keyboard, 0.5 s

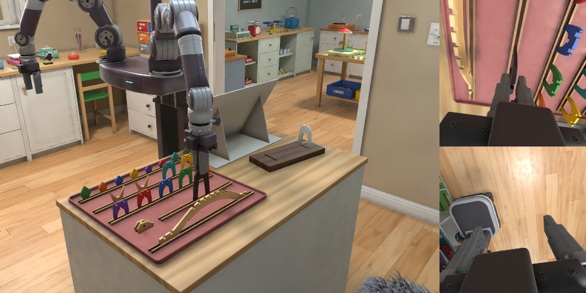R -841 452 1748, 0 100 0, -73 0 68, 94. L -59 537 1099, -1 100 0, -73 -1 68, 14. Base. Camera 650, 0 39 92, 100 0 0

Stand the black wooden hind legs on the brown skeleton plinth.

L> f10
